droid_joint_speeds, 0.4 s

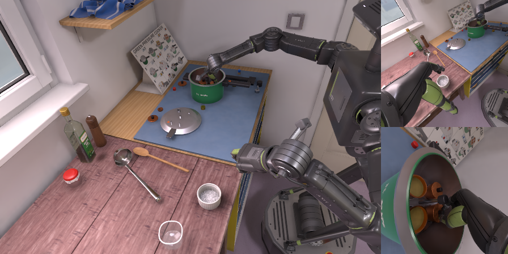R joints 94 33 -111 61 60 -91 75, 594 -399 89, -32 -28 -91, 61 -79 3, 2, tips 15 36 124, 16 61 125, 7 45 63, -10 44 55, -22 42 51. L joints 51 76 -18 100 110 -90 1, 404 352 281, -17 -30 -94, -86 50 -1, 96, tips 15 12 123, 23 -106 124, 6 -106 125, -10 -40 66, -21 -39 60. Torso joints 450. Base. Camera 474 849 877, 17 -72 -67, -98 -16 -7

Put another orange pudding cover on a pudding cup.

[0.01, 0.00, 0.00, 0.01, 0.00, -0.01, -0.01, 0.89, -0.003, -0.037, 0.007, -0.003, 0.036, 0.007, 0.000, 0.000, 0.000, 0.000, -0.002, 0.003, 0.000, 0.000, 0.000, 0.00, 0.00, 0.00, 0.00, 0.00, 0.00, 0.00, 0.00, 0.000, 0.000, 0.000, 0.000, 0.000, 0.000, 0.000, 0.000, 0.000, 0.000, 0.000, 0.000, 0.000, 0.000, 0.000, 0.000, 0.000, 0.000, 0.000]
